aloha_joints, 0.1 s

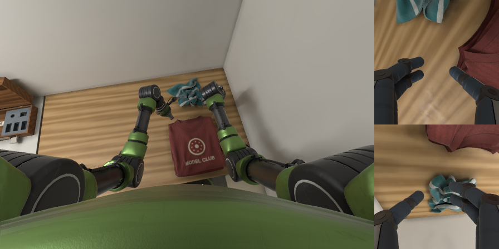R joints -15 10 78 -35 -72 -82, 590 -131 155, 24 19 -95, -34 94 10, 39, tips 0 -29 145, 12 28 146, -12 28 147. L joints -8 6 83 26 -98 39, 531 114 152, 38 -5 -92, -76 -58 -28, 39, tips 0 29 145, 12 -28 146, -12 -28 147. Torso joints 845. Base. Head 0 68. Camera 91 0 1026, 37 0 -93, 0 -100 0
[-0.133, 0.111, 1.454, 0.451, -1.707, 0.685, 0.31, 0.000, 0.029, 0.145, 0.012, -0.028, 0.146, -0.012, -0.028, 0.147, -0.257, 0.176, 1.362, -0.606, -1.262, -1.432, 0.31, 0.000, -0.029, 0.145, 0.012, 0.028, 0.146, -0.012, 0.028, 0.147, 0.845, 0.000, 0.000, 0.000, -0.001, 1.185]

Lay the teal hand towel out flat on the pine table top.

[-0.121, 0.123, 1.432, 0.525, -1.640, 0.833, 0.31, 0.000, 0.029, 0.146, 0.012, -0.027, 0.147, -0.012, -0.027, 0.147, -0.270, 0.188, 1.333, -0.639, -1.228, -1.405, 0.32, 0.000, -0.029, 0.146, 0.012, 0.028, 0.147, -0.012, 0.028, 0.147, 0.845, 0.000, 0.000, 0.000, -0.003, 1.186]
